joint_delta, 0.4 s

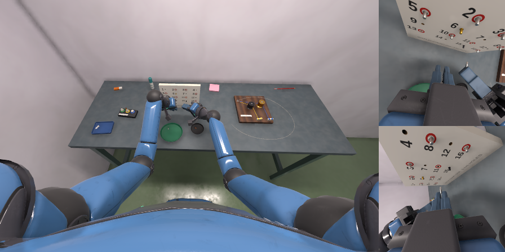R joints -13 19 79 49 -45 19, 679 47 105, 62 70 -36, 0 -46 -89, 4. L joints -4 25 88 15 -84 11, 671 112 96, 44 -29 -85, 0 -95 32, 9. Torso joints 695. Camera 101 2 759, 55 2 -83, 3 -100 0

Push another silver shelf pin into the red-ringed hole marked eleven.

R512557409529527459496 L459364629338540484501
